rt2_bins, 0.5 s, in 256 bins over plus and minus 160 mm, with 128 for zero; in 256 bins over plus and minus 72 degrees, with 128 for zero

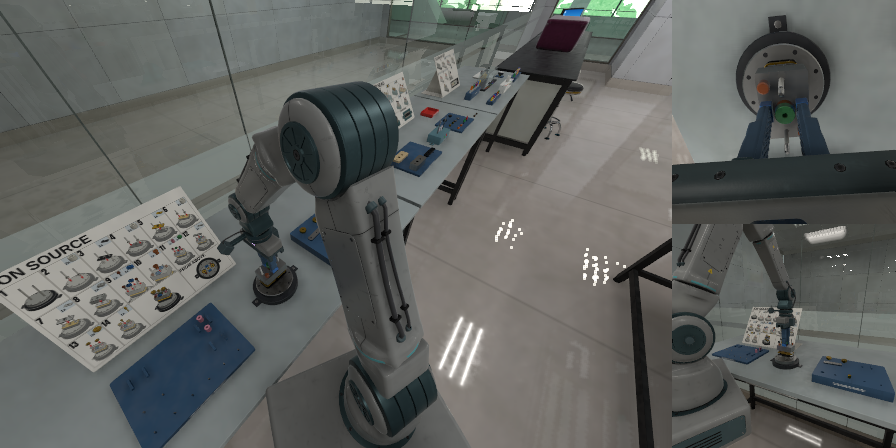R 456 145 124, 1 0 -100, 87 50 1, 25. Base. Camera -1 120 698, 65 -26 -71, -37 -93 0

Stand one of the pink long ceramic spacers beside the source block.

0 125 136 157 128 128 128 197 128 128 128
